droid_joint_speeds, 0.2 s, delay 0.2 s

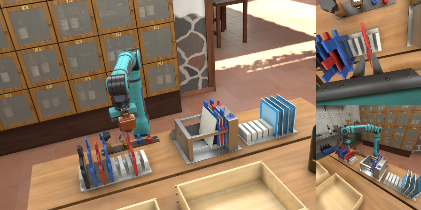R joints 4 -6 91 0 95 -15, 587 -33 1102, 0 0 -100, -20 98 0, 20. Base. Camera 1771 101 1829, -89 1 -46, 7 99 -12

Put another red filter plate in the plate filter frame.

[0.00, 0.00, 0.01, 0.00, -0.01, 0.00, 0.82, 0.000, 0.000, 0.00]
